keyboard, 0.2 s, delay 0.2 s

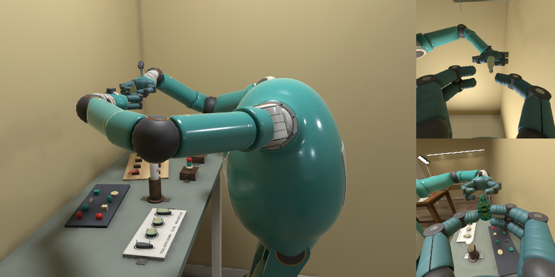R -252 235 1276, -17 9 -98, -99 2 17, 16, tips 0 -18 130, 12 15 131, -12 15 131. L -254 234 1181, 19 8 98, -98 -8 19, 29, tips 0 24 130, 12 -23 131, -12 -23 131. Base. Camera 577, 0 30 95, 100 1 0

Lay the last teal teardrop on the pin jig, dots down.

R> a1 r2 s9 x15 L> d1 r2 w12 l1
